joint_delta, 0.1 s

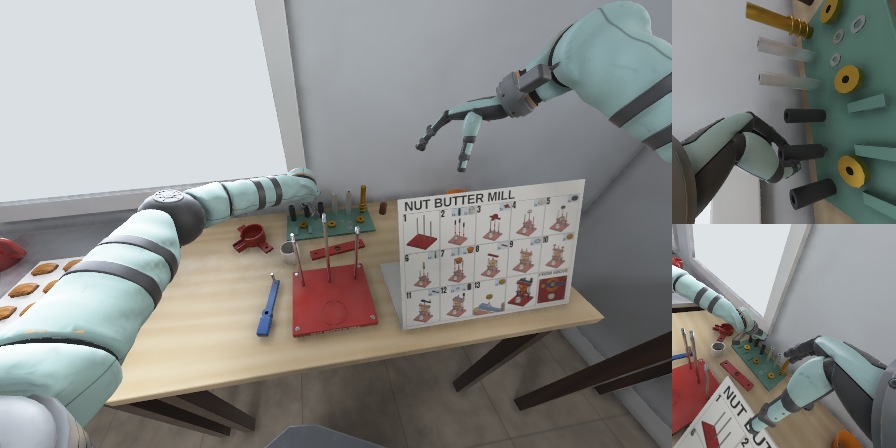R joints 97 50 -54 71 134 -85 35, 581 -67 1183, -24 31 -92, 74 67 3, 81, tips 13 -10 103, 18 89 104, 3 90 105. L joints 84 45 -85 60 63 -58 42, 719 286 911, 17 52 -84, -95 31 0, 4, tips 13 -27 104, 14 -51 105, 5 -37 58. Torso joints 243. Base. Head 14 35. Camera 147 22 1375, 72 20 -67, 24 -97 -3

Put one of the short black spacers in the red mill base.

R501500500500501499501500t500500500i500500500m500500500 L521510486511523493499496t501489497i501510496m500500498 B500500500 E500500
